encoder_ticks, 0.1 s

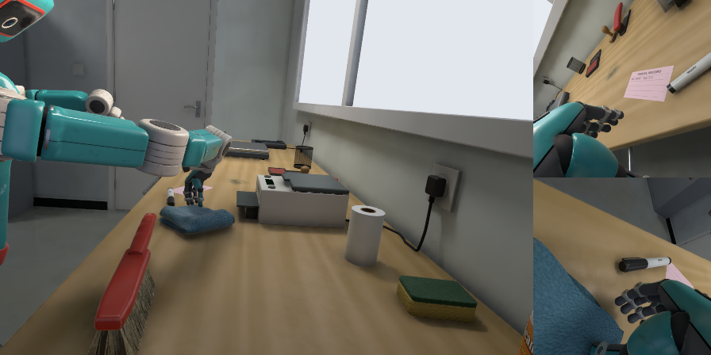R joints 85 19 -79 48 100 -74 -59, 444 -72 32, -2 -18 -98, 11 98 -18, 36, tips 10 8 82, 14 54 83, 3 54 83, -9 52 81, -19 53 73. L joints 94 59 -84 96 72 -57 27, 439 190 103, 6 -1 -100, -97 25 -6, 63, tips 10 8 81, 14 -68 82, 3 -70 83, -9 -70 81, -18 -67 68. Torso joints 325. Camera -61 -677 287, 77 60 -22, 63 -77 9
3020,2266,1151,2598,3186,1201,1381,36,10,8,82,14,54,83,3,54,83,-9,52,81,-19,53,73,3116,2714,1088,3144,2866,1395,2360,63,10,8,81,14,-68,82,3,-70,83,-9,-70,81,-18,-67,68,325

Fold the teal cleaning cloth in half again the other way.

3022,2257,1150,2590,3182,1200,1383,34,10,8,82,14,53,83,3,54,83,-8,53,80,-18,54,72,3116,2714,1088,3144,2866,1395,2360,63,10,7,81,14,-70,82,3,-70,83,-8,-70,80,-18,-67,68,325
